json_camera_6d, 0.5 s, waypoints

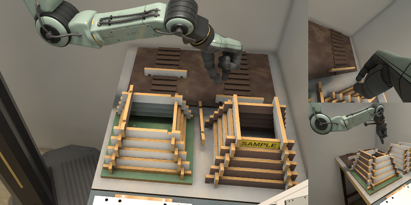R 193 -72 928, 18 82 54, 81 -44 39, 0, tips 20 44 148, 22 70 150, 8 54 76, -14 51 68. Base. Camera 818, -2 -69 -73
{"arm": {"position": [0.193, -0.072, 0.928], "rotation": [-0.557, -0.371, 0.743, 0.810, -0.439, 0.388], "gripper": 0.000, "thumb": [0.020, 0.044, 0.148], "index": [0.022, 0.070, 0.150], "middle": [0.008, 0.054, 0.076], "ring": [-0.014, 0.051, 0.068]}, "base": [0.000, 0.000, 0.000]}

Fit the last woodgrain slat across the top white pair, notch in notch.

{"arm": {"position": [0.268, -0.070, 1.009], "rotation": [-0.812, 0.058, 0.580, 0.397, -0.674, 0.623], "gripper": 0.001, "thumb": [0.020, 0.042, 0.148], "index": [0.021, 0.071, 0.150], "middle": [0.008, 0.051, 0.087], "ring": [-0.013, 0.049, 0.079]}, "base": [0.000, 0.000, 0.000]}
